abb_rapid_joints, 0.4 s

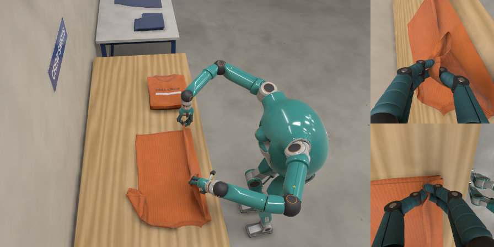R joints 110 71 -89 91 -80 79 43, 552 -269 878, -1 -1 -100, -100 0 1, 0, tips 0 -17 142, 12 -8 143, -12 -3 145. L joints 86 87 -62 97 -54 45 164, 594 238 969, 38 -65 -66, -68 29 -67, 0, tips 0 6 146, 12 -4 147, -12 -5 148. Torso joints 411. Base. Camera 821 1155 2375, -13 -68 -72, -99 15 3
T_ROB_R: MoveAbsJ [109.6,70.6,-88.8,90.6,-79.8,79.3,42.7], vmax, fine, tool0;
T_ROB_R: g_MoveTo 0.0;
T_ROB_R: Set_thumb [0.0,-16.8,142.3];
T_ROB_R: Set_index [11.5,-8.0,142.8];
T_ROB_R: Set_middle [-11.5,-3.0,144.9];
T_ROB_L: MoveAbsJ [86.4,87.4,-62.3,97.0,-54.3,45.5,164.3], vmax, fine, tool0;
T_ROB_L: g_MoveTo 0.0;
T_ROB_L: Set_thumb [0.0,5.8,146.0];
T_ROB_L: Set_index [11.5,-3.7,146.9];
T_ROB_L: Set_middle [-11.5,-5.3,147.8];
Set_torso [411.4];
Set_base [0.0,0.0,0.0];

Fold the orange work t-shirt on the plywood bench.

T_ROB_R: MoveAbsJ [109.3,67.5,-88.8,84.9,-78.7,81.0,39.8], vmax, fine, tool0;
T_ROB_R: g_MoveTo 0.4;
T_ROB_R: Set_thumb [0.0,2.3,133.4];
T_ROB_R: Set_index [11.5,-21.3,134.2];
T_ROB_R: Set_middle [-11.5,-21.2,133.2];
T_ROB_L: MoveAbsJ [88.2,81.9,-63.4,89.0,-55.3,47.7,165.8], vmax, fine, tool0;
T_ROB_L: Set_thumb [0.0,-24.5,126.0];
T_ROB_L: Set_index [11.5,19.7,133.6];
T_ROB_L: Set_middle [-11.5,20.5,133.4];
Set_base [0.0,0.1,0.0];
